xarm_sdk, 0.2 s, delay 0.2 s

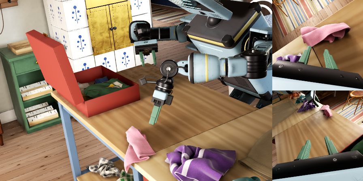R 485 -92 198, 35 74 -58, 90 -43 1, 45. L 705 278 107, 47 2 -88, -61 -72 -34, 42. Base. Camera 1376 1458 791, -43 -82 -38, -86 50 -11
right.set_servo_cartesian([484.9, -91.7, 198.2, 179.3, -54.7, 65.4])
right.set_gripper_position(347)
left.set_servo_cartesian([705.4, 278.2, 106.7, -159.2, -18.9, -47.6])
left.set_gripper_position(321)
base.move(0.0, 0.0, 0.0)

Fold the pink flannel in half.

right.set_servo_cartesian([484.8, -91.6, 198.2, 179.4, -54.7, 65.3])
left.set_servo_cartesian([709.3, 281.6, 94.6, -148.4, -18.4, -64.2])
base.move(0.1, -0.2, 0.0)
